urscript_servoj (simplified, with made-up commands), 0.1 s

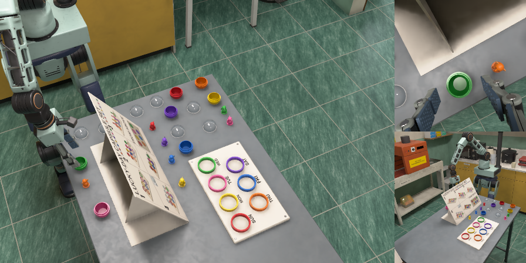R joints 16 41 2 103 23 38 -107, 525 -48 886, 6 26 -97, 97 -26 -1, 68. Torso joints 399. Base. Camera 1539 -91 2160, -56 27 -78, 44 90 0
servoj([0.2724, 0.7210, 0.0371, 1.8038, 0.3956, 0.6637, -1.8718])
rq_move(129)
set_torso([0.399])
set_base([0.000, 0.000, 0.0000])

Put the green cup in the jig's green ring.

servoj([0.2748, 0.7660, 0.0547, 1.8129, 0.4049, 0.6057, -1.8832])
set_base([0.000, 0.000, 0.0001])
